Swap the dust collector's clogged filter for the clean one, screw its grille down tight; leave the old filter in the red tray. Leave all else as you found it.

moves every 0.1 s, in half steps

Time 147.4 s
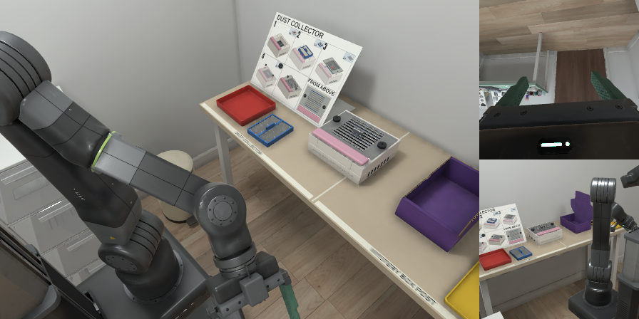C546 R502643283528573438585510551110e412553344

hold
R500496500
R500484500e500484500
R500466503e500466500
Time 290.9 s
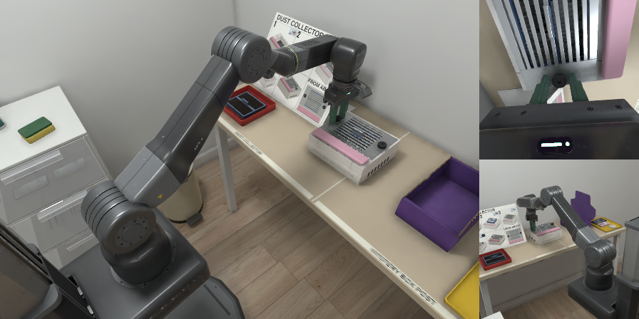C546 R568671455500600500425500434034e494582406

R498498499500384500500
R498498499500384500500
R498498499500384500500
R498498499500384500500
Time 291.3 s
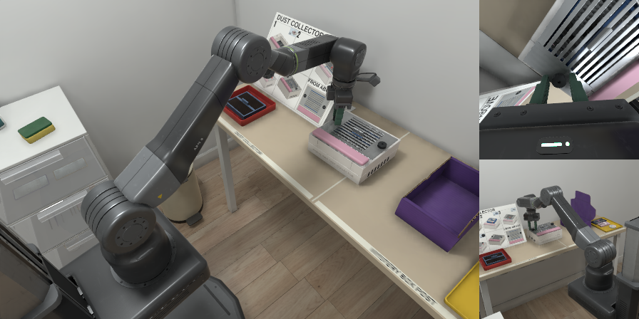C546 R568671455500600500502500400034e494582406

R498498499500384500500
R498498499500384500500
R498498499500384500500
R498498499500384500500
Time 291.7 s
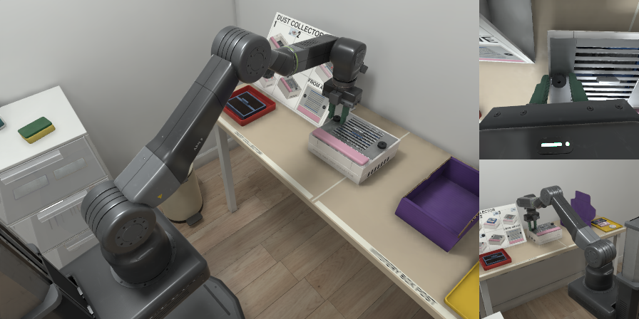C546 R568671455500600500578500437034e494582406

R498498499500384500500
R498498499500384500500
R498498499500384500500
R498498499500384500500
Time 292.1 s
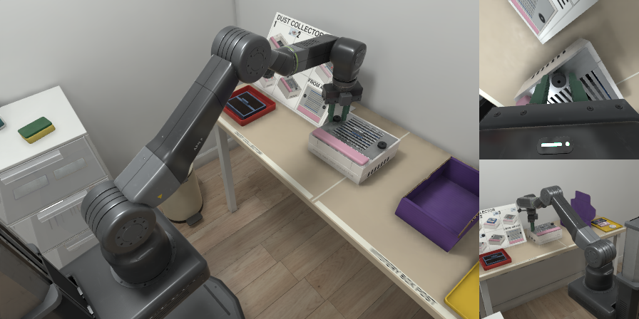C546 R568671455500600500598500519034e494582406

R498498499500384500500
R498500499500384500500
R498500499500386500500
R498498499500386500500
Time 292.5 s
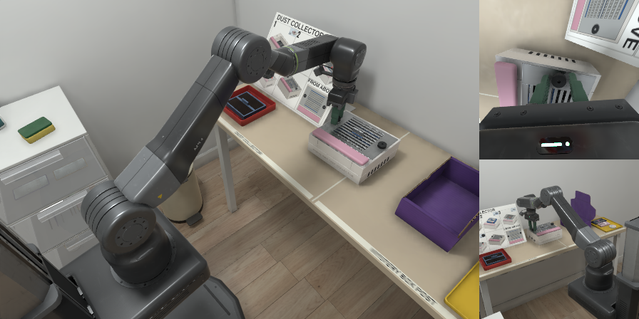C546 R568671455500600500549500587034e494582407

R498498499500384500500
R498498499501384498500
R500498497500392500476
R500496497500432500500
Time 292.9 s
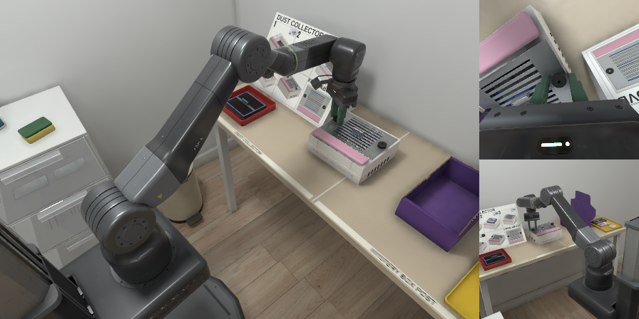C546 R568671455500600500467500594034e494582406

R498498499500476500500
R498498499
hold
hold
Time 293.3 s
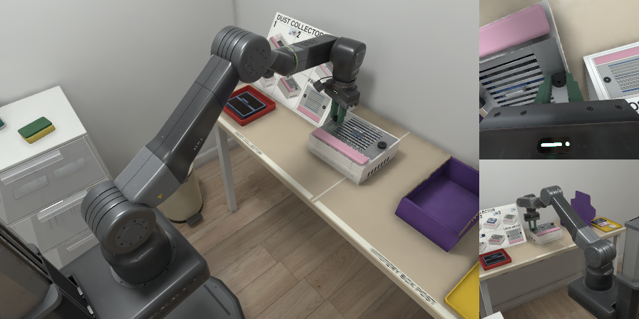C546 R568671455500600500457500590024e494582406

R498498499500508500500
R498498499500548500500
R498498499500592500500
R498500499500612500500
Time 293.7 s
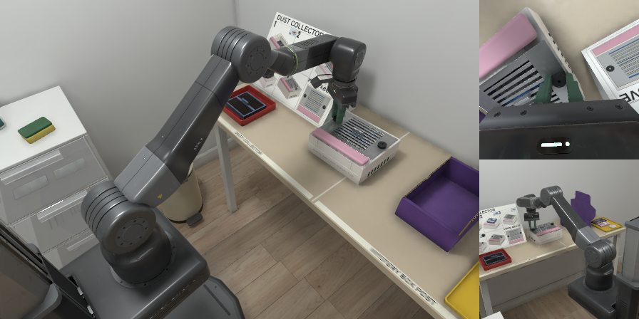C546 R568671455500600500491500600024e494582406

R498500499501616498500
R498500499501616498500
R498498499500616500500
R498500499500616500500
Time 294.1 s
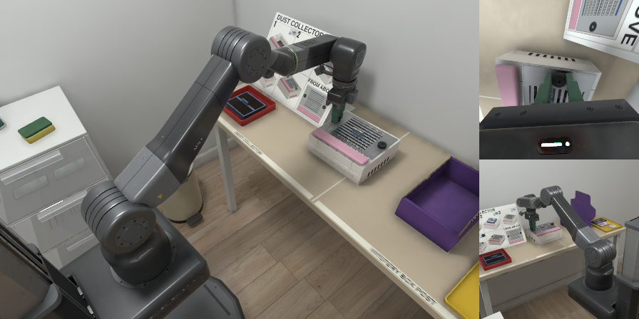C546 R568671455500600500570500571024e494582406

R498500499501616498500
R498500499501616498500
R498498499500616500500
R498498499500616500500
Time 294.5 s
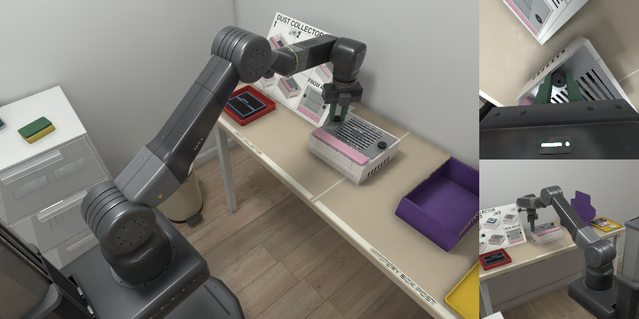C546 R568671455500600500600500503024e494582406

R500498500501616498500
R500498500500616500500
R500498500500616500500
R500498500501616498500
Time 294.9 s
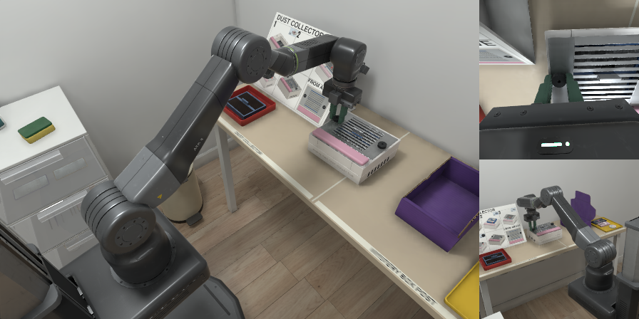C546 R568671455499600500558500419024e494582406

R500498500498616499500
R498498499498616499500
R498498499498616499500
R500498497498616499500
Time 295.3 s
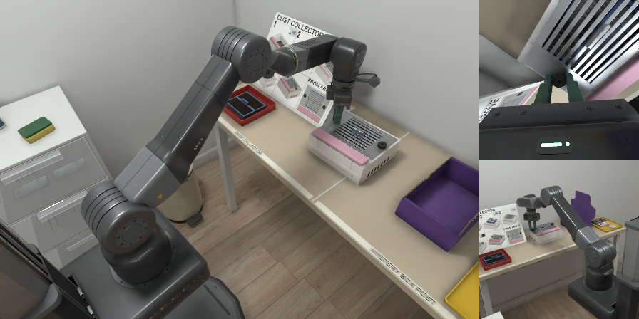C546 R568671455500600500475500403024e494582406

R500498497498616499500
R500498497498616499500
R498498499500616500500
R498498499500616500500
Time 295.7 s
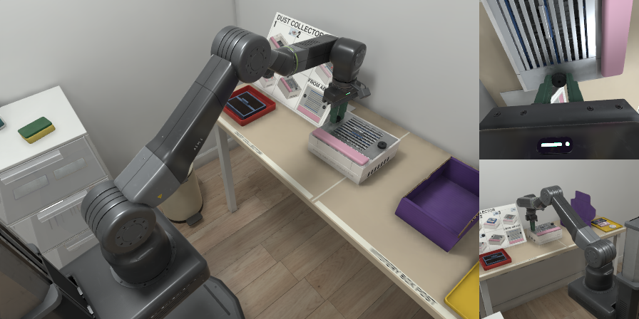C546 R568671455500600500415500447024e494582406

R498498499500608500510
R498498499500568500500
R498498499500524500500
hold
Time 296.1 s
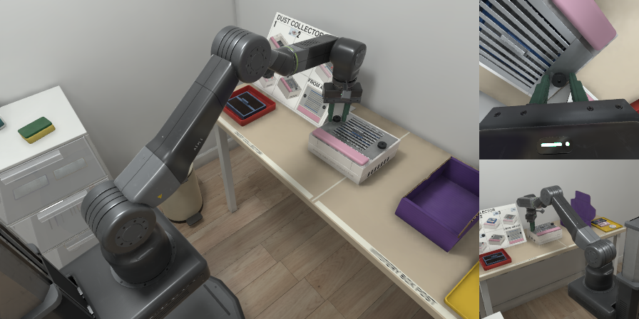C546 R568671455500600500400500508034e494582406

R498500499500492500500
R498500499500452500500
R498498499500408500500
R498498499500388500500
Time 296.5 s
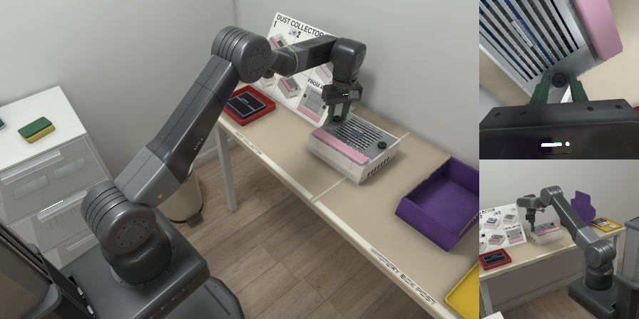C546 R568671455500600500404500473034e494582406

R498498499500384500500
R498498499500384500500
R500498497500384500500
R500498497500384500500
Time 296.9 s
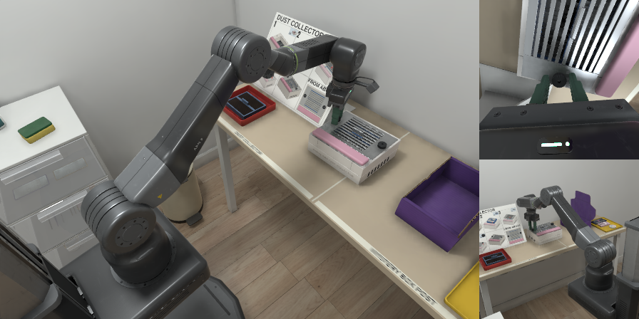C546 R568671455500600500459500409034e494582406

R498498499500384500500
R498498499500384500500
R498498499500384500500
R498498499500384500500
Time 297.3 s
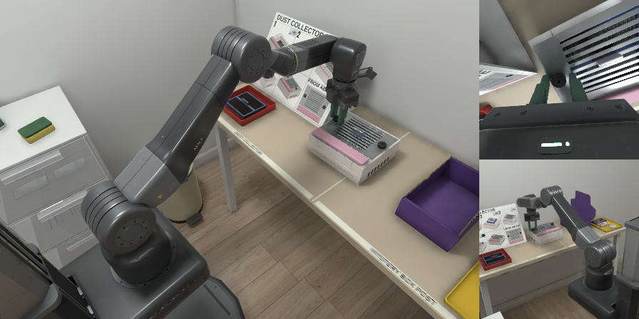C546 R568671455500600500544500410034e494582406

R498498499500384500500
R498498499500384500500
R498498499500384500500
R498500499500384500500
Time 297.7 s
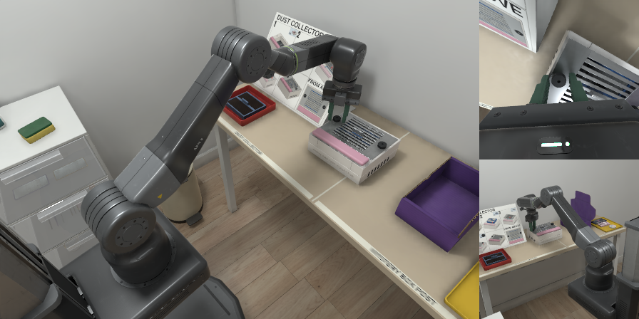C546 R568671455500600500597500476034e494582406

R498500499500384500500
R498498499500384500500
R498498499500384500500
R498498499500384500500
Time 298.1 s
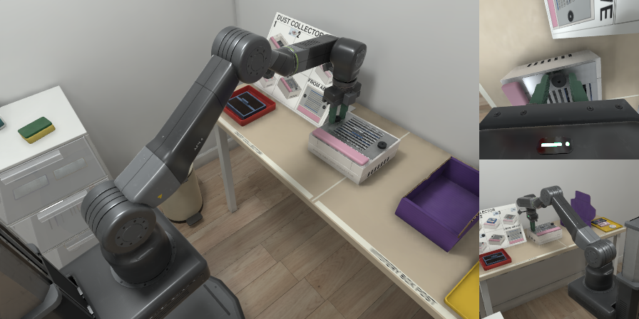C546 R568671455500600500581500559034e494582406

R498498499501384498500
R498498499501384498500
R498498499500384500500
R498498499500384500500
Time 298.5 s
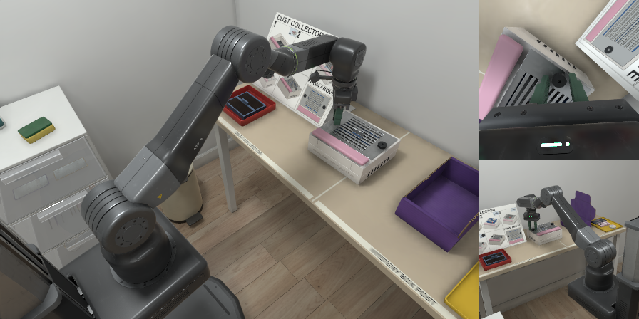C546 R568671455500600500507500600034e494582406

R498498499500392500476
R498498499500434500500
R498498499500476500500
hold
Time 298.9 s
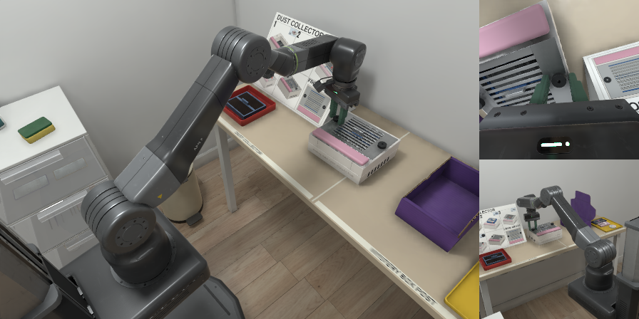C546 R568671455500600500457500590032e494582406

hold
hold
hold
hold
R498498499500548500500
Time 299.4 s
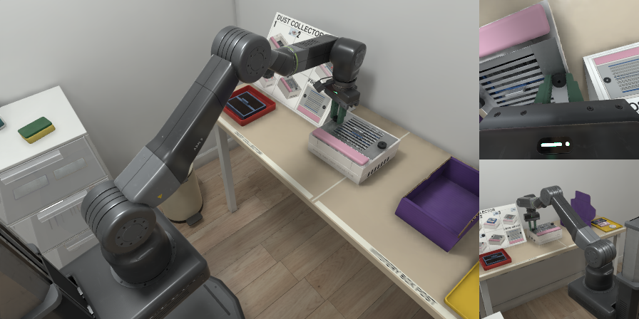C546 R568671455500600500460500592024e494582406

R498498499500598500500
R498498499500616500500
R498498499500616500500
R498498499500616500500
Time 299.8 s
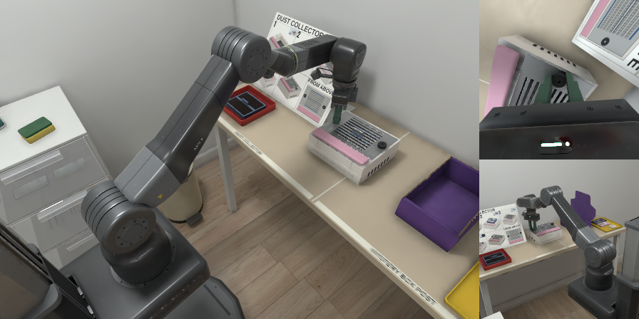C546 R568671455500600500544500590024e494582406

R498498499500616500500
R498498499500616500500
R498498499500616500500
R498498499500616500500
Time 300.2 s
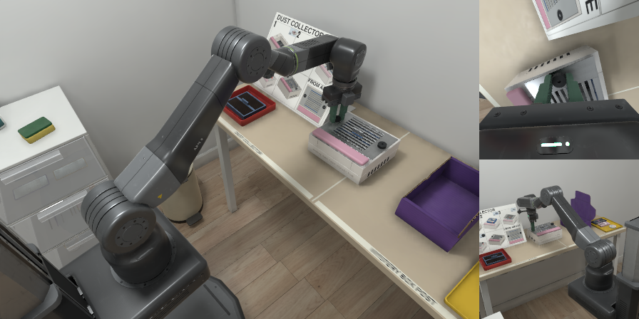C546 R568671455500600500597500525024e494582406

R498498499500616500500
R498498499500616500500
R498498499500616500500
R498498499500616500500
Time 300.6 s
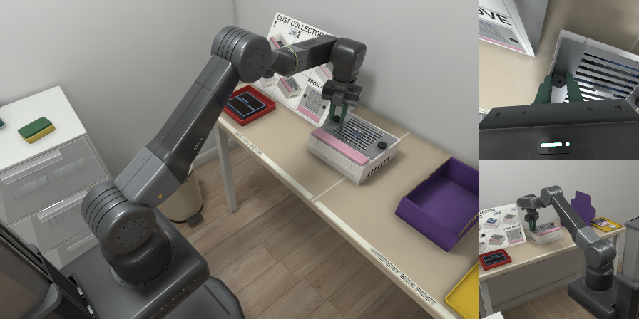C546 R568671455500600500581500442024e494582406

R498498499500616500500
R498498499500616500500
R498498499500616500500
R498498499500616500500
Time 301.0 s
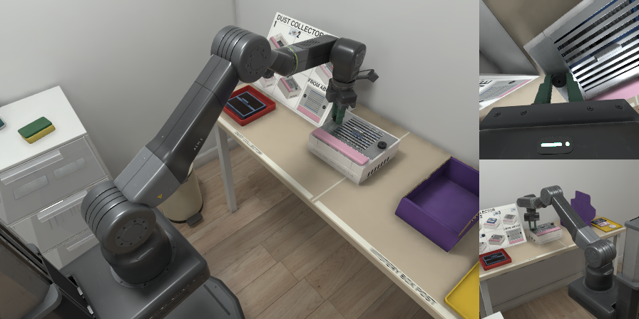C546 R568671455500600500508500400024e494582406

R498498499500616500500
R498498499500616500500
R498498499500618500500
R498498499500620500500
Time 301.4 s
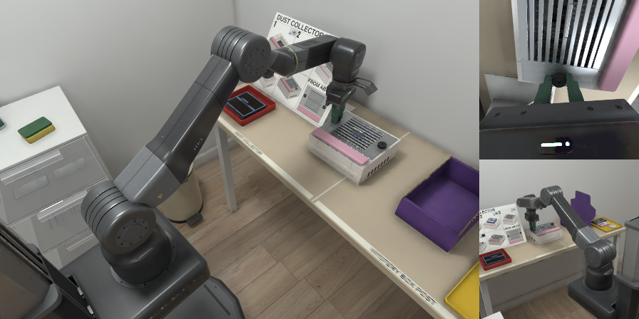C546 R568671455500600500429500429024e494582406

R498498499500618500500
R500498497500618500500
R500498497500612500500
R498498499500572500500
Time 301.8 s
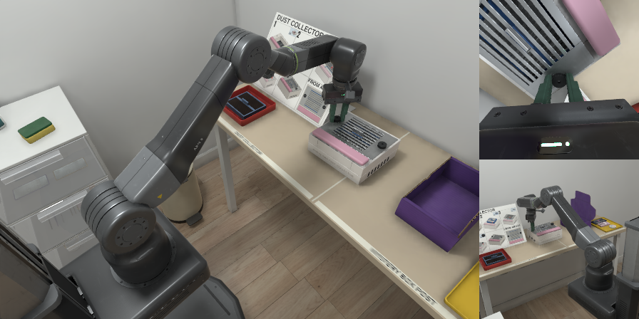C546 R568671454500600500400500502024e494582406

hold
R500498500501508498500
hold
hold
R498498499500502500522
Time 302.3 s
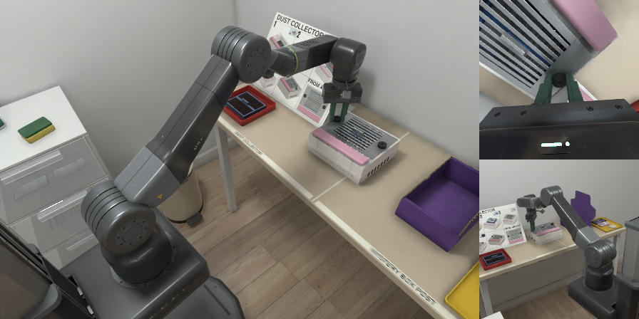C546 R568671455500600500400500506023e494582406

hold
hold
hold
R498496499
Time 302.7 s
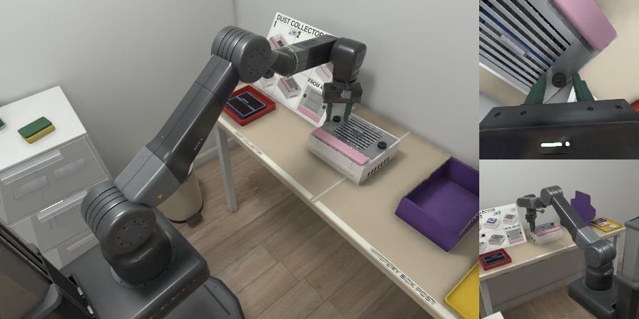C546 R568671455500600500400500507045e494582406

R498482499
R497466498501500498505
R490452490504496495500
R478444482507488490508
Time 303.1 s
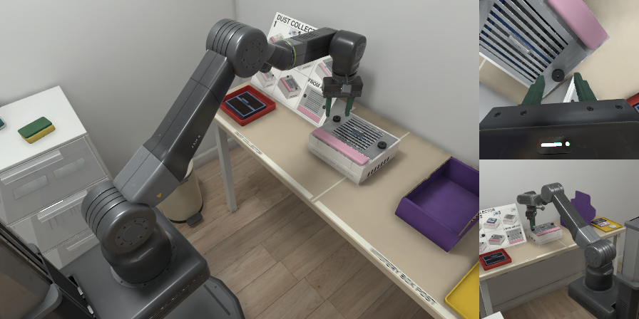C546 R567663453502600502400502505058e492578405

R464438471512476479500
R453436463517466470500
R449434458517462466500
R449436458517462466500
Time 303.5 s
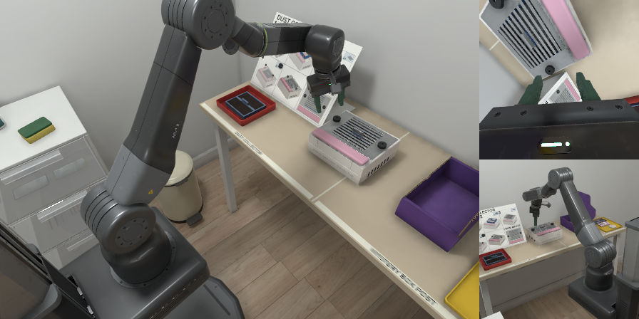C546 R557650446522596517405525482058e477554392

R454446464512470469500
R462454470508478476500
R471468479504488488500
R480478483501494496500
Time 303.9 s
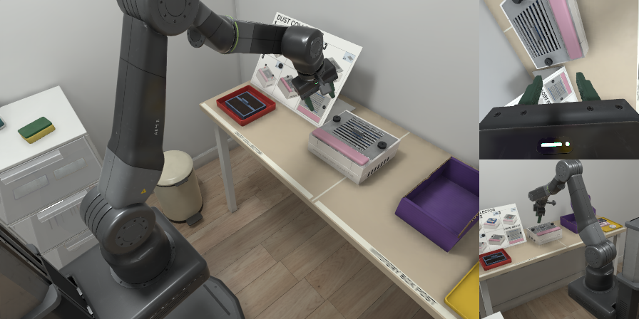C546 R549641440533591526413540470058e464542380

hold
R497496498500500500500
R498498499
hold
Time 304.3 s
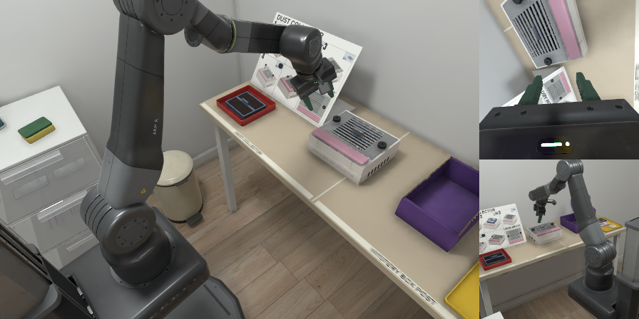C546 R549640440533591526413540470058e463541379

hold
hold
hold
hold
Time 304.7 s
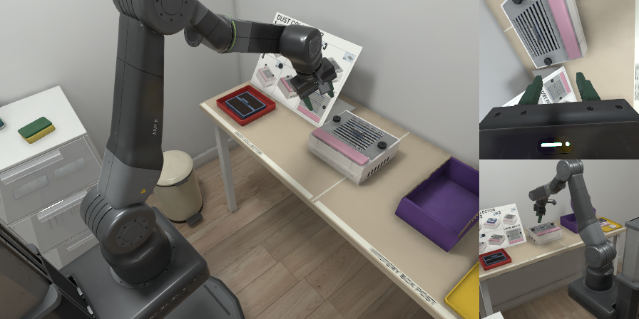C546 R549640439533591526413540470058e463541379

done
